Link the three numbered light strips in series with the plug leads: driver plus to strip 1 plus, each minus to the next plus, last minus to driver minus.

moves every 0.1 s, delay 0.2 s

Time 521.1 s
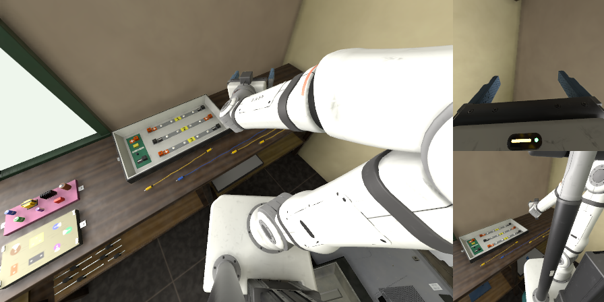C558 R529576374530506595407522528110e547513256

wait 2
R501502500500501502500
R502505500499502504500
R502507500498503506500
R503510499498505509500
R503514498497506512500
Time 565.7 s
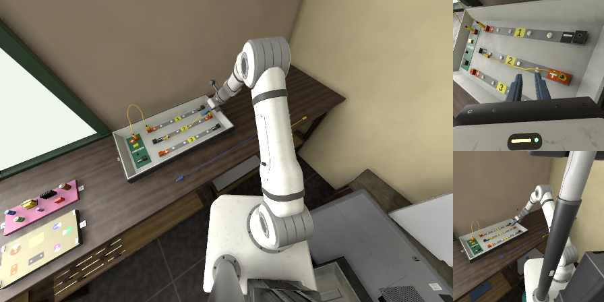C558 R471655405432573499545543579023e526550338

R485497490486511501500
R486498491485511501500
R486498491485511500500
R486498491485510500500
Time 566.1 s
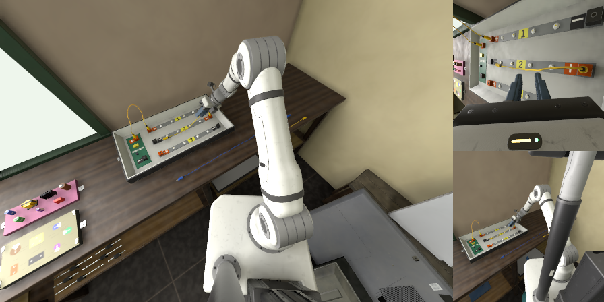C558 R464653400430571494557561555023e524549336

R486498490485510500500
R486498491485511500500
R485499491485511499500
R486499491485510499500
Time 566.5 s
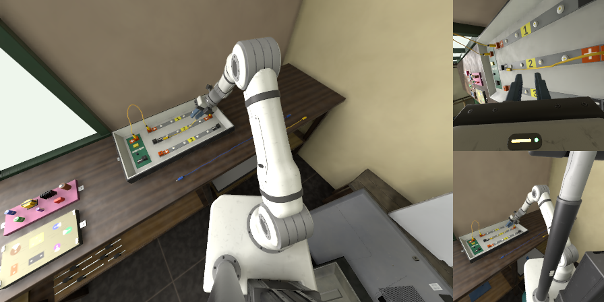C558 R458653396429569489564571530023e521550336

R486499491484510499500
R486499491484510498500
R486499491485510498500
R486499492485510498500
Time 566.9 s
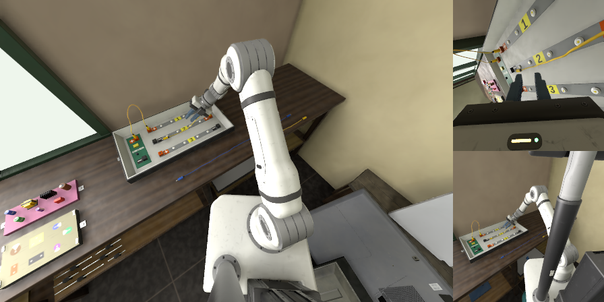C558 R451652392428568485568573502023e517551336

R486499492485510498500
R485500492485509497500
R486500492484509497500
R486500492484510497500
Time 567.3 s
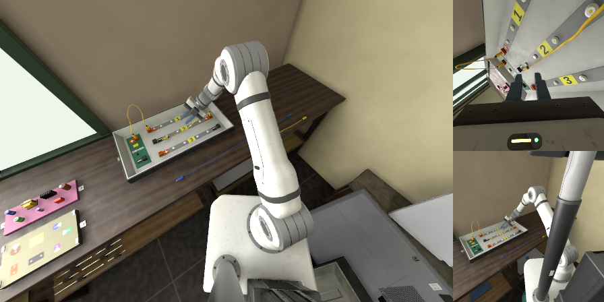C558 R445652388428566480569568475023e514552335

R486501492485510496500
R486501493485509495500
R486502493485509496500
R486503493485510496500
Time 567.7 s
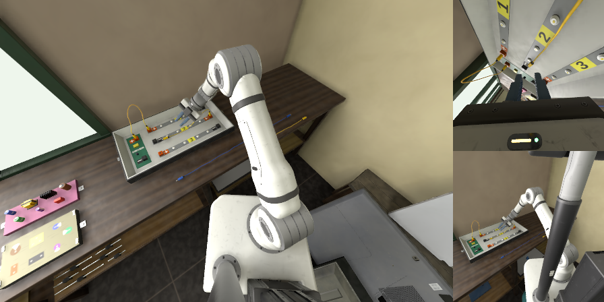C558 R439652385429565475567554450023e511553335

R486502493485510495500
R486503493485509495500
R487505493485509494500
R487506494485509494500
